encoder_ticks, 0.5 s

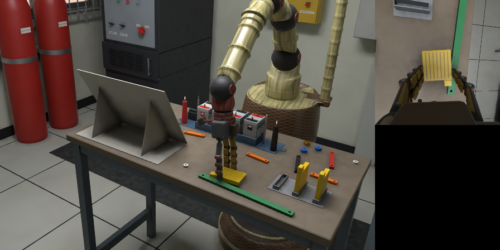R joints 3 29 27 74 13 43 -102, 743 9 27, 12 15 -98, 99 -1 12, 77. Torso joints 186. Base. Camera 1799 413 713, -80 -42 -42, -47 88 2
2080,2374,2360,2889,2200,2537,885,77,186,0,0,2048

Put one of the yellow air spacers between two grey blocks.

2067,2347,2350,2902,2154,2556,926,63,186,0,0,2048
